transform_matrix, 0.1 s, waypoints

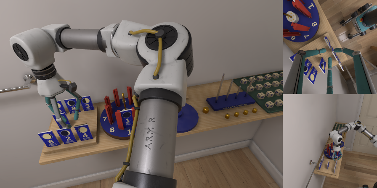R 585 -89 133, -1 0 -100, -44 90 0, 31, tips 0 -22 200, 19 12 199, -19 11 199. Base. Camera 101 -262 592, 75 -17 -64, -27 -96 -7
matrix: -0.898 -0.439 -0.013 0.585 -0.439 0.899 -0.001 -0.089 0.012 0.004 -1.000 0.133; gripper: 0.031; thumb: 0.000 -0.022 0.200; index: 0.019 0.012 0.199; middle: -0.019 0.011 0.199
base: 0.000 0.000 0.000

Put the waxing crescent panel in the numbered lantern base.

matrix: -0.905 -0.426 0.000 0.585 -0.426 0.905 0.000 -0.057 0.000 0.000 -1.000 0.125; thumb: 0.000 -0.022 0.199
